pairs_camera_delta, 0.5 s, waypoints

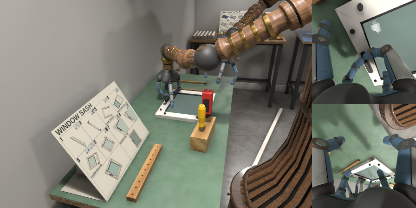R 405 -162 1506, -22 92 32, -30 25 -92, 149, tips 0 -84 179, 85 0 179, 0 84 179, -84 0 179. L 81 -47 1434, 6 89 46, 99 -9 5, 2, tips 0 10 162, 121 0 175, 0 -11 162, -121 0 174. Base. Camera 653, -6 -89 -46

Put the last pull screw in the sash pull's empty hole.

R: grip=+1 thumb thumb_x=+0 thumb_y=+0 thumb_z=+0 index index_x=+0 index_y=+0 index_z=+0 middle middle_x=+0 middle_y=+0 middle_z=+0 ring ring_x=+0 ring_y=+0 ring_z=+0 | L: position x=+0 y=+1 z=+1 grip=+5 thumb thumb_x=+0 thumb_y=+3 thumb_z=+0 index index_x=+0 index_y=+0 index_z=+0 middle middle_x=+0 middle_y=-3 middle_z=+0 ring ring_x=+0 ring_y=+0 ring_z=+0
